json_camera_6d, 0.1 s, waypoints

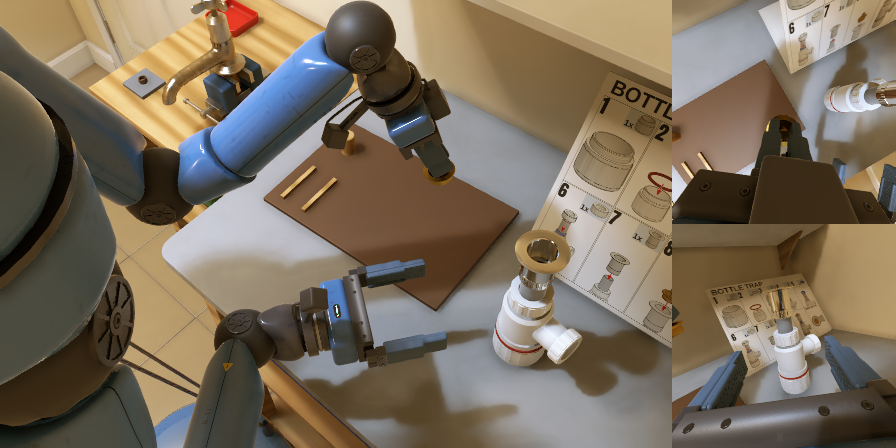R 109 98 827, 98 -19 3, 17 77 -61, 94. L 132 -83 877, 48 51 71, 14 76 -64, 13. Camera 884, -9 -61 -79
{"right": {"position": [0.109, 0.098, 0.827], "rotation": [-0.095, -0.605, -0.791, 0.169, 0.773, -0.612], "gripper": 0.094}, "left": {"position": [0.132, -0.083, 0.877], "rotation": [0.867, -0.406, -0.288, 0.143, 0.757, -0.638], "gripper": 0.013}}

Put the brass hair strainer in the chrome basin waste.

{"right": {"position": [0.109, 0.098, 0.827], "rotation": [-0.088, -0.604, -0.792, 0.168, 0.775, -0.609], "gripper": 0.094}, "left": {"position": [0.176, -0.061, 0.807], "rotation": [0.867, -0.382, -0.321, 0.099, 0.762, -0.640], "gripper": 0.000}}
